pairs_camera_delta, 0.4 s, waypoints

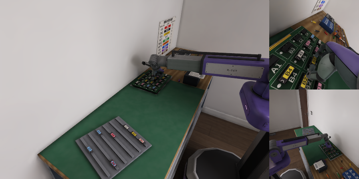R 165 -86 1260, -8 83 56, 54 -43 72, 10, tips 18 26 105, 18 69 105, 7 33 70, -8 29 64, -17 31 57. Base. Camera 654, 2 -83 -55

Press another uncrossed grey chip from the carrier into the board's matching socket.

position x=-1 y=+4 z=+2 rotation rx=-0.6 ry=+1.0 rz=-0.6 grip=-10 thumb thumb_x=+1 thumb_y=+14 thumb_z=-6 index index_x=+2 index_y=-15 index_z=-7 middle middle_x=+0 middle_y=+0 middle_z=+0 ring ring_x=+0 ring_y=+0 ring_z=-1 little little_x=+1 little_y=+0 little_z=+0
